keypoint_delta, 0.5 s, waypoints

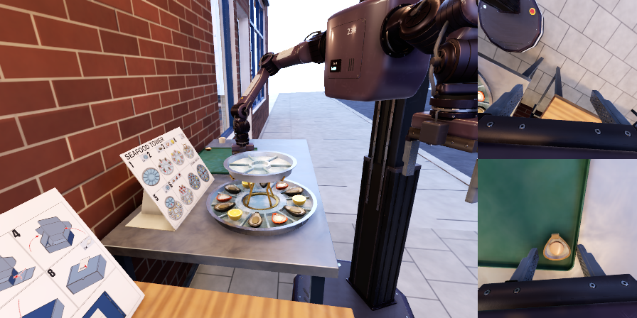R 3 452 1187, 1 100 0, 100 -1 -2, 62. L 358 204 416, 0 100 0, 25 0 -97, 110. Base. Camera 482, -2 33 95, 100 5 0

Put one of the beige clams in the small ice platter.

R501501499524499502474500503 L501500500499500500499500500 B500500500
